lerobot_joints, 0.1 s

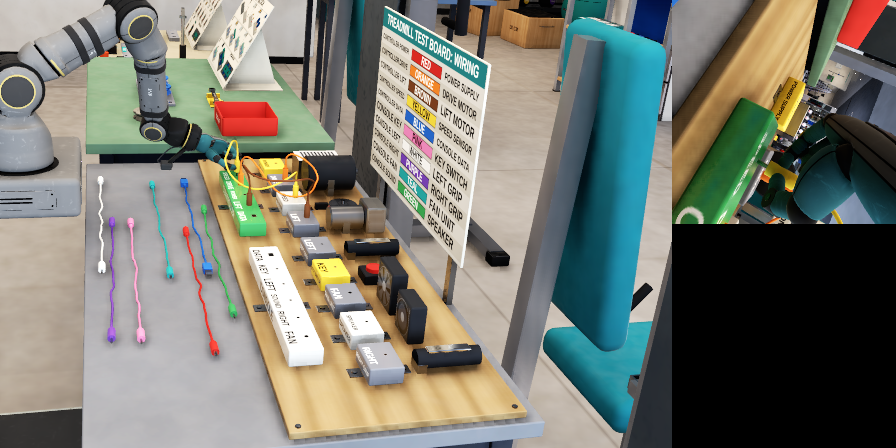R joints -11 54 27 112 38 -67 -103, 530 178 864, 65 -61 -45, 68 74 -1, 2, tips 15 28 91, 15 47 92, 6 38 52. Torso joints 579. Base. Camera 203 -1752 1542, 26 89 -38, 96 -26 7
{"j1.pos": -10.7, "j2.pos": 54.3, "j3.pos": 27.3, "j4.pos": 112.5, "j5.pos": 38.0, "j6.pos": -67.2, "j7.pos": -102.7, "grip.pos": 3, "thumb_x.pos": 14.7, "thumb_y.pos": 27.6, "thumb_z.pos": 90.9, "index_x.pos": 15.3, "index_y.pos": 47.2, "index_z.pos": 92.4, "middle_x.pos": 5.7, "middle_y.pos": 38.0, "middle_z.pos": 52.3, "t1.pos": 578.8, "forward.pos": 0.0, "left.pos": 0.0, "turn_left.pos": 0.0}

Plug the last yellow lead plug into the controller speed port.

{"j1.pos": -11.0, "j2.pos": 55.0, "j3.pos": 27.1, "j4.pos": 112.2, "j5.pos": 37.8, "j6.pos": -67.5, "j7.pos": -102.4, "grip.pos": 0, "thumb_x.pos": 18.7, "thumb_y.pos": 50.6, "thumb_z.pos": 75.9, "index_x.pos": 20.3, "index_y.pos": 26.2, "index_z.pos": 75.4, "middle_x.pos": 5.7, "middle_y.pos": 38.0, "middle_z.pos": 52.4, "t1.pos": 578.8, "forward.pos": 0.1, "left.pos": 0.0, "turn_left.pos": 0.0}
